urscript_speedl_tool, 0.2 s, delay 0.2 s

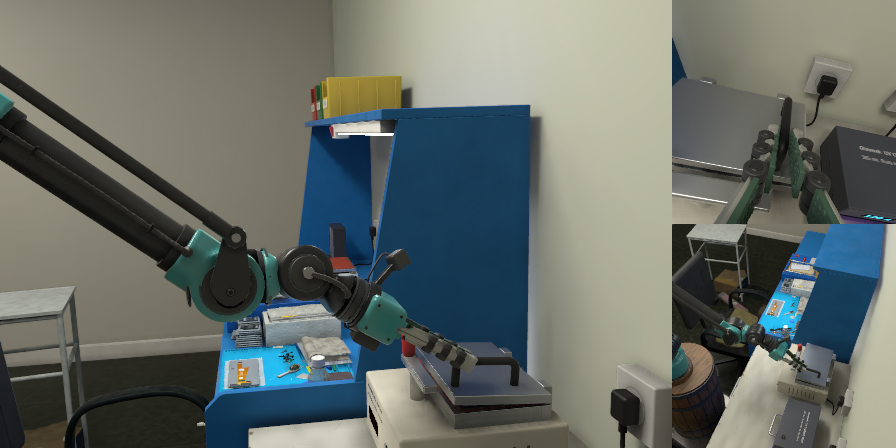R 163 322 838, 84 53 11, 14 0 -99, 11. Camera 517, -1 15 99, 100 3 0

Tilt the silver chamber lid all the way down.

speedl(in_tool([-0.007, 0.001, 0.003, 0.00, 0.00, 0.00]), a=5)
rq_move(255)
